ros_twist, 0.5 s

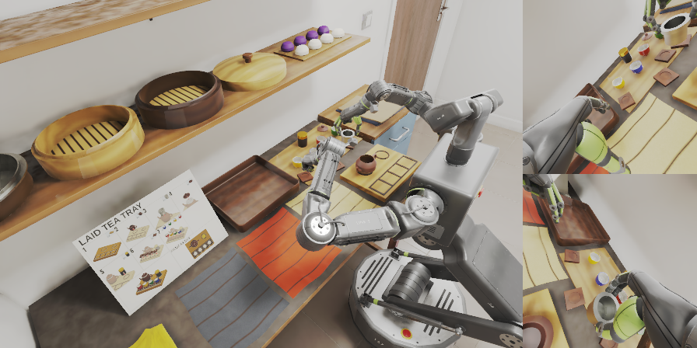R 457 -117 165, 0 1 -100, 89 46 1, 54, tips 15 12 124, 24 80 125, 6 81 125, -10 43 56, -22 42 51. L 421 171 146, 0 0 -100, -94 34 0, 96, tips 15 12 123, 24 -106 124, 7 -106 126, -10 -40 66, -22 -39 59. Base. Camera -74 903 939, 56 -50 -66, -73 -67 -11

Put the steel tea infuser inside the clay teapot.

right_twist: {linear: {x: -0.176, y: 0.047, z: -0.003}, angular: {x: -0.02, y: 0.00, z: 0.20}}
right_gripper: {position: 0.039}
right_thumb: {thumb_x: 0.000, thumb_y: 0.000, thumb_z: 0.000}
right_index: {index_x: 0.000, index_y: 0.000, index_z: 0.000}
right_middle: {middle_x: 0.000, middle_y: 0.000, middle_z: 0.000}
right_ring: {ring_x: 0.000, ring_y: 0.000, ring_z: 0.000}
right_little: {little_x: 0.000, little_y: 0.000, little_z: 0.000}
left_twist: {linear: {x: 0.000, y: 0.000, z: 0.000}, angular: {x: 0.00, y: 0.00, z: 0.00}}
left_gripper: {position: 0.096}
left_thumb: {thumb_x: 0.000, thumb_y: 0.000, thumb_z: 0.000}
left_index: {index_x: 0.000, index_y: 0.000, index_z: 0.000}
left_middle: {middle_x: 0.000, middle_y: 0.000, middle_z: 0.000}
left_ring: {ring_x: 0.000, ring_y: 0.000, ring_z: 0.000}
left_little: {little_x: 0.000, little_y: 0.000, little_z: 0.000}
cmd_vel: {linear: {x: 0.000, y: 0.000}, angular: {z: 0.000}}
